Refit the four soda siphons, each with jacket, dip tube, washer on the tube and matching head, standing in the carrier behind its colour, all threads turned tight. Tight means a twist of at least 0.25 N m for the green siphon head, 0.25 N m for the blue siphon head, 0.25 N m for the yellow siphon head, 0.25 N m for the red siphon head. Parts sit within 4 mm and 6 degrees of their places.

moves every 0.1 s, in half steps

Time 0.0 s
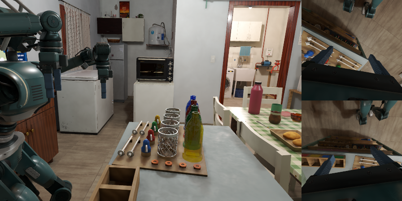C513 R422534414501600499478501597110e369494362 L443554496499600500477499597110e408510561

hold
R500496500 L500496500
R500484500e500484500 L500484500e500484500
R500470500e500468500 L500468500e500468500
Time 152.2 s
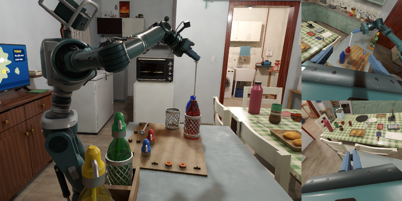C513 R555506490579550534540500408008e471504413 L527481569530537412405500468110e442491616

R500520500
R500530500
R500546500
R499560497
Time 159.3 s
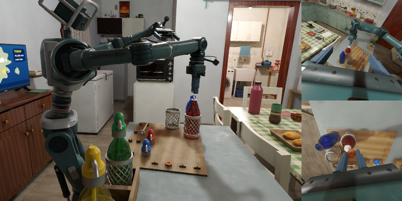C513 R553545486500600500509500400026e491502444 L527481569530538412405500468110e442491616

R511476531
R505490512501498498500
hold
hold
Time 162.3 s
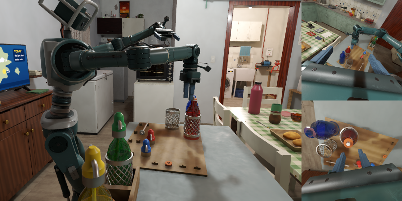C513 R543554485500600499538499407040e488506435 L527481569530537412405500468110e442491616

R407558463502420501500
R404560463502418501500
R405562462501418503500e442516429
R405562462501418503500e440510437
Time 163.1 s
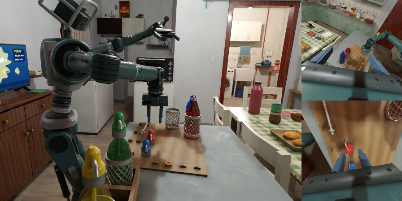C513 R505579469501600500600499497040e464513407 L527481569530537412405500468110e442491616

R476516490501478503500
hold
R498502499500500500500
hold
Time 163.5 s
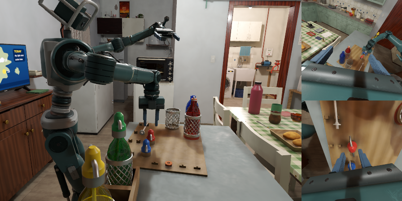C513 R502581468500600500600500507040e462513406 L527481569530537412405500468110e442491616

hold
hold
R502512501500502500500
R502526501
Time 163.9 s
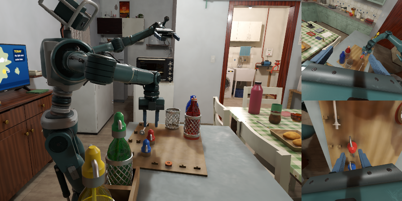C513 R502583468500600500600500506040e462513406 L527481569530537412405500468110e442491616

R503540499500504500500
R503548499500506500500
R500540500
R500524500500500500476
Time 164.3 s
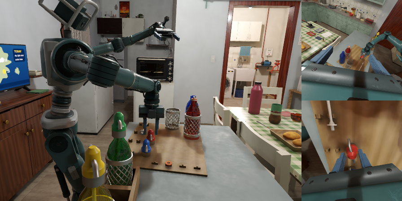C513 R502591468500600500600500504040e464515407 L527481569530538412405500468110e442491616

R500510500
hold
R500500500
R500496500
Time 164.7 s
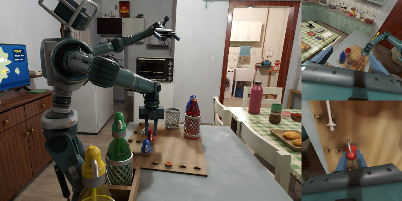C513 R502592468500600500600500504026e464516407 L527481569530537412405500468110e442491616

R502480501
R510458503500492500500
R532438508500468500500
R559424513500444500500
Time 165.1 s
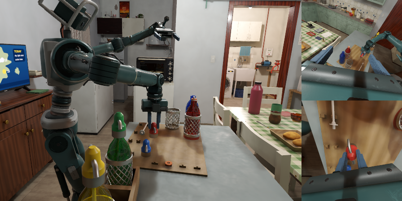C513 R507582469500600500598500521026e464514408 L527481569530537412405500468110e442491616

R575418517500428500500e541480530 Le500500500
R582416520500418500500
R584416521501416498500
R585416519501416498500
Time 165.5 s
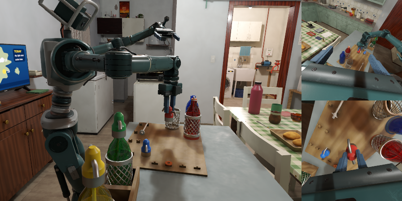C513 R525563473500600501569500573026e474510416 L527481569530538412405500468110e442491616

R585416519501414498500
R584418521498414499500
R586418520498414499500
R586422520501418498500e545460578
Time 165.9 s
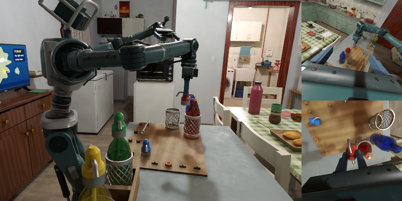C513 R543545478499600500511500599026e485505430 L527481569530538412405500468110e442491616

R580440519501428498500
R569462516499442497500
R543484509499466497500
R515496501498488499500
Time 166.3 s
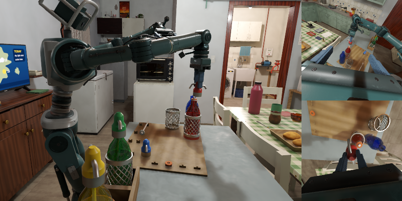C513 R555538481500600500476499597026e491499445 L528482569530537412405500468110e442491616

hold
hold
hold
hold
hold
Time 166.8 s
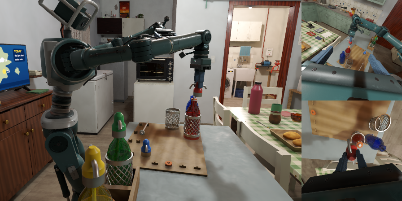C513 R555538481500600500476500597026e491499445 L527481569530537412405500468110e442491616

R497500505
R498502512
R496504525
R494506533
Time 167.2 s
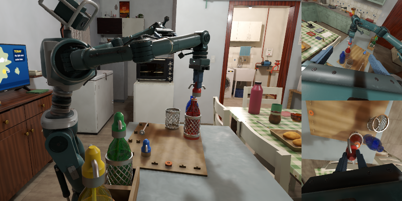C513 R555539484500600500476500597026e492499447 L527481569530538412405500468110e442491616

R493508530
R494512524
R498518512
R500520504
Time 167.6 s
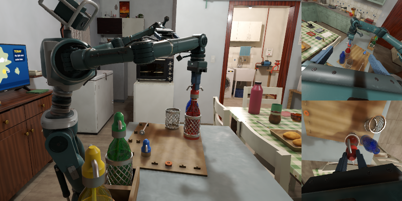C513 R553542489500600500476500597026e492500448 L527481569530537412405500468110e442491616

R500520500
R498518499
R500514500
R500508500
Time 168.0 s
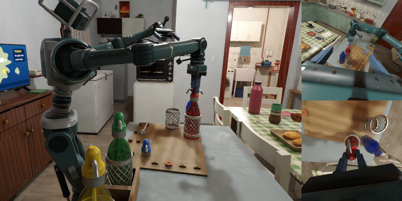C513 R553545489500600500476500597026e492502448 L527481569530537412405500468110e442491616

hold
hold
R500510500500548500500
R500514500500596500500
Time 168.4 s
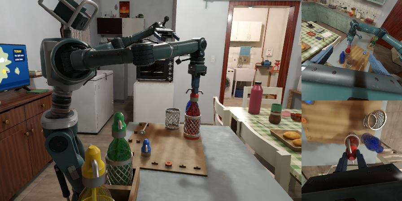C513 R553546489500600500500500600026e492502447 L527481569530537412405500468110e442491616

R500514500500612500500
R500514500500614500500
R500514500500614500500
R500514500502616501500
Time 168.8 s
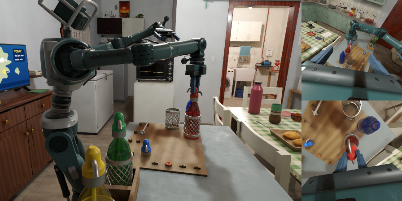C513 R553546489501600500575500566026e492502447 L527481569530537412405500468110e442491616

R500514500502614501500
R501514498500616500500e499498497
R501514498500614500500
R501514498500614500500
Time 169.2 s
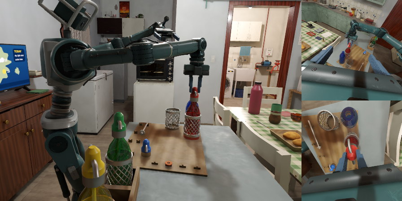C513 R553546489500600500599500486026e492502447 L527481569530537412405500468110e442491616

R501514498500614500500
R501514498499614502500
R501514498499616502500
R501514498499616502500
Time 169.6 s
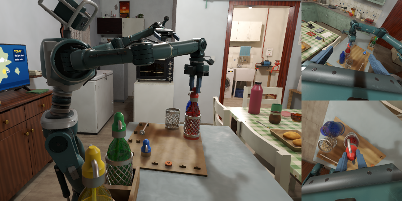C513 R553546489500600500562500422026e492502447 L527481569530537412405500468110e442491616

R501514498499614502500
R501514498499614502500
R501514498499614502500
R499514497499614502500
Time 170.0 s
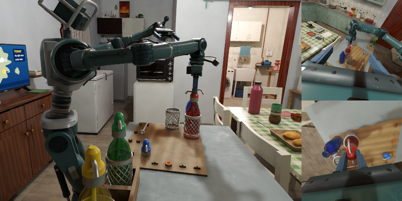C513 R553546489500600500482500402026e492502447 L527481569530537412405500468110e442491616

R499514497499614502500e499500497
R501514498499614502500e498494499
R499514497499616502500e497500496
R499514497499616502500
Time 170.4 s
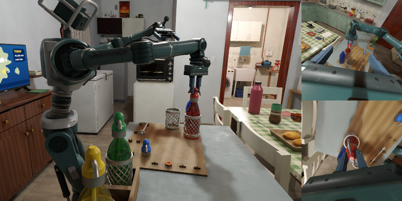C513 R553546489500600500409501459026e492501447 L527481569530537412405500468110e442491616

R499514497499614502500
R498514499499614502500
R498508499499616502500
R500504500499608502500
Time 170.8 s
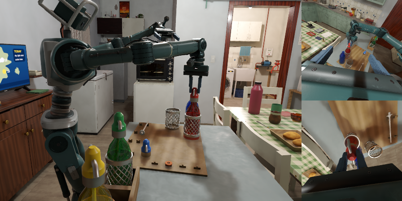C513 R553546489500600500409500541026e492501447 L527481569530537412405500468110e442491616

R499502497499568502500
R498502499
hold
hold
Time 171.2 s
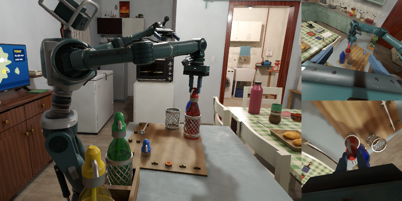C513 R553546489500600500419500558026e492501447 L527481569530537412405500468110e442491616

R500502500500500500511
hold
hold
hold
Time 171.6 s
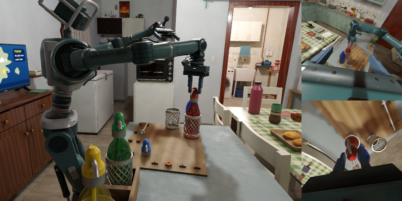C513 R553546489500600500419500558037e492501447 L527481569530537412405500468110e442491616

R500486500500490500500
R500458500500472500500
R500452500500444500500
R500474500500414500500
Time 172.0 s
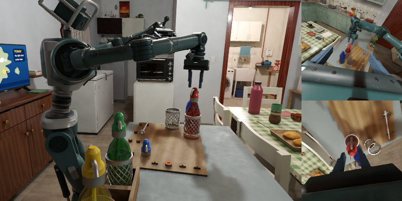C513 R553539489500600500405500531037e492498448 L527481569530537412405500468110e442491616

R503494499500396500500
R501500498499392502500
R500502500499392502500
R499502502500392500500
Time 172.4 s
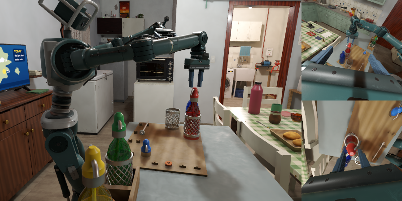C513 R553539489500600500413499452037e492499449 L527481569530537412405500468110e442491616

R500500500502390501500
R501500498502390501500
R500500500500390500500e498494499
R500500500500392500500
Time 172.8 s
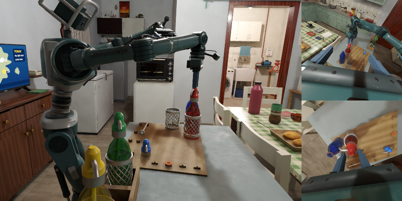C513 R553539489500600500477500403037e492499449 L527481569530537412405500468110e442491616

R500500500500392500500
R500500500500390500500
R500500500502390501500
R500500500502392501500
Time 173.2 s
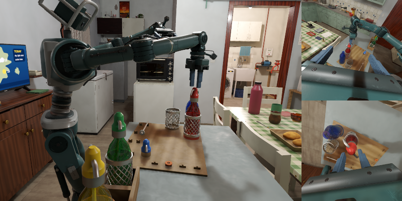C513 R553539489500600500556500417037e492499449 L527481569530537412405500468110e442491616

R500500500500390500500
R500500500500390500500
R500502500500390500500
R500502500500390500500
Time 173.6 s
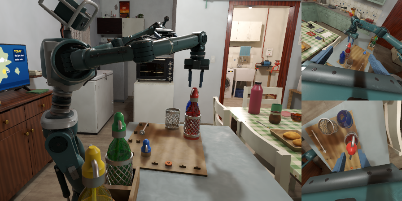C513 R553539489500600500599500486037e492499448 L527481569530537412405500468110e442491616

R500500500500390500500
R500500500502392501500
R500500500502392501500
R500500500500390500500
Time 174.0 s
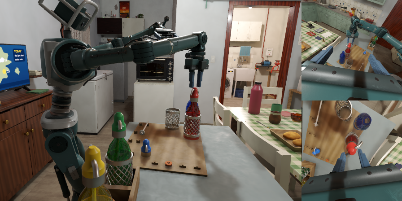C513 R553539489500600501578499563037e492500448 L527481569530537412405500468110e442491616

R500500500500390500500
R500500500500392500500e500494500
R500500500500390500500
R500498500500390500500
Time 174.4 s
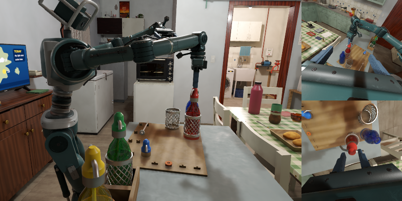C513 R553539489500600501506499600037e492499448 L527481569530537412405500468110e442491616

R500516500500404500500
R500542500500432500500
R500546500500458500478
R500524500
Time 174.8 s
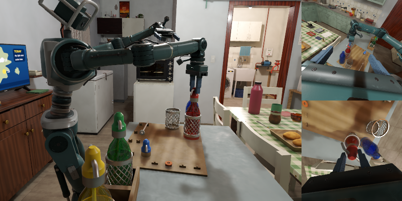C513 R553546489500600500462500593036e492503447 L527481569530538412405500468110e442491616

hold
R500500500
hold
hold
R500504500500526500500
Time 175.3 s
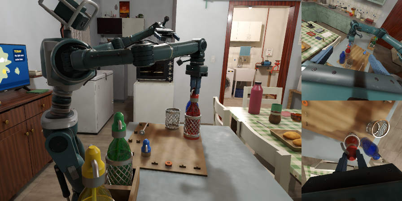C513 R553546489500600500461500592026e492503447 L527481569530537412405500468110e442491616

R500512500500572500500
R500514500500606500500
R501516498499616502500
R501516498499616502500
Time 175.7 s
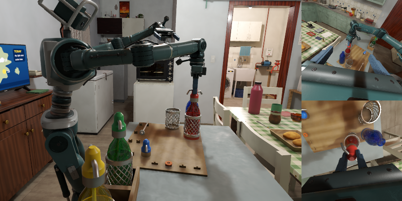C513 R553546489501600500528500596026e493503447 L527481569530537412405500468110e442491616

R501516498500618500500
R501516498500618500500
R501516498500618500500e499496497
R501516498500618500500e501500498
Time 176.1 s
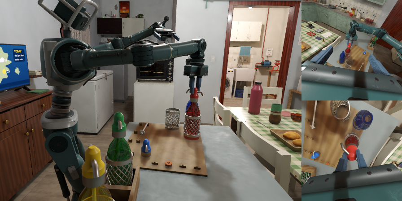C513 R553547489501600500592500539026e492503447 L527481569530537412405500468110e442491616

R501516498500618500500e501502498
R501516498500618500500e501502498
R501516498500618500500
R501516498500616500500
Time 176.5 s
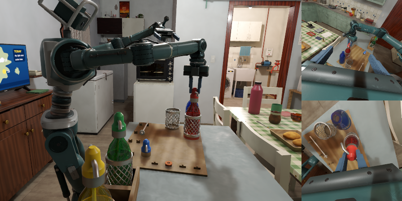C513 R553547489500600500588500453026e492502447 L527481569530537412405500468110e442491616

R501516498499616502500
R501516498499616502500
R499516497499618502500
R501516498499620502500
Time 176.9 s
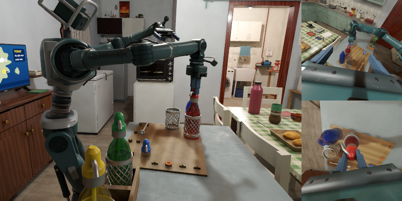C513 R553547489501600500521500402026e492502447 L527481569530537412405500468110e442491616

R501516498499618502500
R500516500499618502500
R501516498499618502500
R501516498499618502500
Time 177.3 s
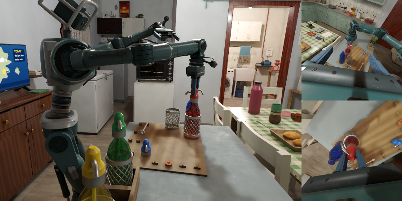C513 R553547489500600500446500416026e492503447 L527481569530537412405500468110e442491616

R499516497499618502500
R500516500499616502500
R500516500499618502500e498496499
R501512498499618502500e498496499
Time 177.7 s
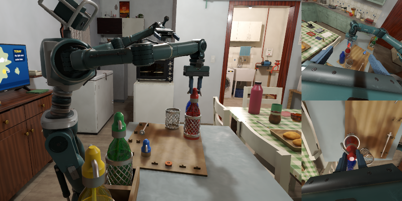C513 R553547489500600500400500499026e492502447 L527481569530537412405500468110e442491616

R501506498499618502500
R500504500500592500500
R498502499500544500500
R501502498500512500500
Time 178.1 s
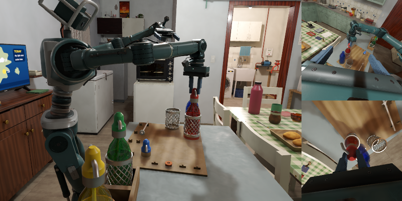C513 R553547489500600500418500558026e492502447 L527481569530537412405500468110e442491616

hold
hold
R500502500500500500510
hold
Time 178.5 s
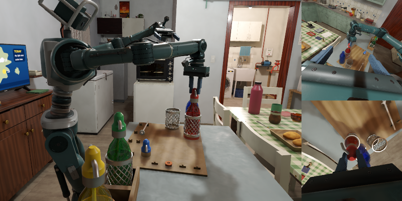C513 R553547489500600500419500559029e492502447 L527481569530537412405500468110e442491616

hold
hold
R500496500500498500500
R500474500500482500500
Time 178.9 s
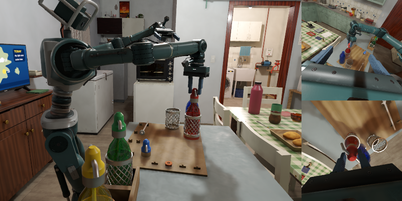C513 R553547489500600500419500558036e492502447 L527481569530537412405500468110e442491616

R500450500500462500500
R499458502500430500500
R499482502500400500500
R501500498500388500500
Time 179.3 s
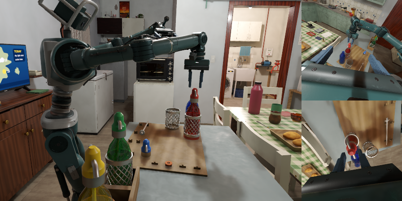C513 R553539489500600500401500512036e492499448 L527481569530537412405500468110e442491616

R501502498499386502500
R500502500499386502500
R499500502500384500500
R500500500500386500500
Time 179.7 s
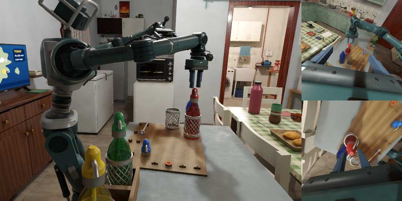C513 R553540489500600500427499432036e492499449 L527481569530537412405500468110e442491616

R501500498500386500500
R500500500502384501500
R500500500502386501500
R500500500500386500500
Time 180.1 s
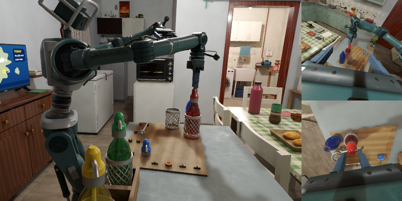C513 R553540489500600500494500400036e492500449 L527481569530537412405500468110e442491616

R500500500500386500500
R500500500500386500500
R500500500502386501500e500492500
R500500500502384501500
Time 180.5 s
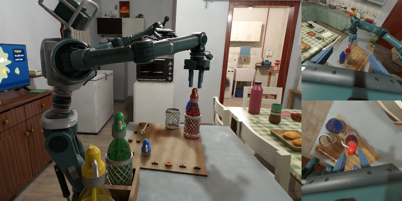C513 R553540489500600500579500439036e492499448 L527481569530537412405500468110e442491616

R500500500500384500500
R500502500500386500500
R500504500500388500500
R500524500500412500500
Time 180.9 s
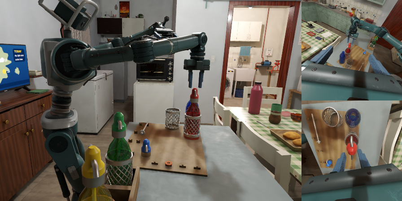C513 R553540489500600500598500520036e492500448 L527481569530537412405500468110e442491616

R500548500500440500479
R500540500500470500500
R500516500500490500500
hold
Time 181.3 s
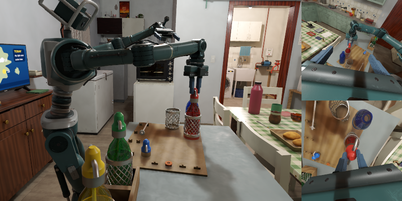C513 R553547489501600500588499547027e492503447 L528481569530538412405500468110e442491616

R500502500500506500500
R500508500500542500500
R500514500500586500500
R500516500500610500500
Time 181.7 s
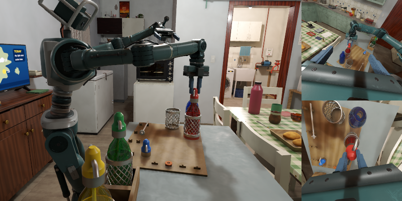C513 R553547489501600500599499517026e492503447 L527481569530537412405500468110e442491616

R500516500500614500500
R500516500500614500500
R501516498500614500500
R501516498500614500500
